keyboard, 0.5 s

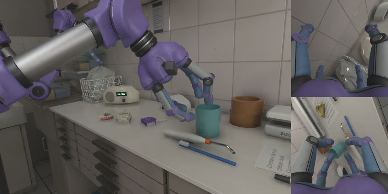R 116 125 479, 61 78 17, -66 37 66, 58, tips 0 -39 179, 39 0 179, 0 39 179, -39 0 179. L -207 -73 1159, 79 54 29, 34 0 -94, 195, tips 0 110 179, 110 0 179, 0 -110 179, -110 0 179. Camera 258, -1 21 98, 100 6 0

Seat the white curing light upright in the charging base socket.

R> d5 f24 w14 k11 q16 j13 x1
